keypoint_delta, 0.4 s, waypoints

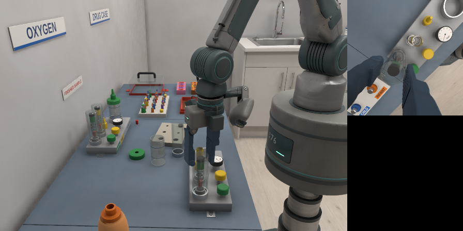R 84 399 643, 0 100 1, 94 0 34, 42. Base. Camera 549, -1 40 92, 100 2 0

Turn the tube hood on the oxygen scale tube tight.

R497499481511501552491501447 B500500500
